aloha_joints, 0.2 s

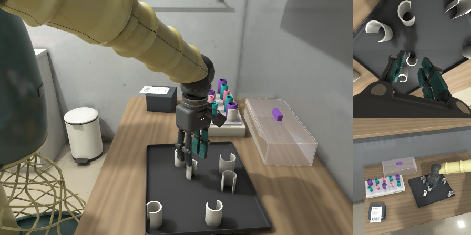R joints 137 47 32 119 110 60 -69, 637 -287 87, -1 1 -100, -87 -49 0, 43. Torso joints 556. Base. Camera 488 -894 526, 15 87 -47, 99 -17 0
[2.388, 0.823, 0.551, 2.075, 1.920, 1.042, -1.207, 0.38, 0.556, 0.000, 0.000, 0.000]

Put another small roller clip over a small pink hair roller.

[2.359, 0.817, 0.544, 2.074, 1.895, 1.014, -1.194, 0.38, 0.556, 0.000, 0.000, 0.000]
